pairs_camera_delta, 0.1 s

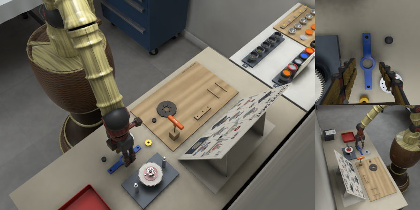R -131 194 1070, -1 56 83, -70 -60 39, 55. Base. Camera 1039, 1 -56 -83

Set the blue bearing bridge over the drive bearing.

position x=+0 y=+4 z=+6 rotation rx=-0.2 ry=+0.1 rz=+0.0 | base forward=+0 left=+0 turn_left=+0.0
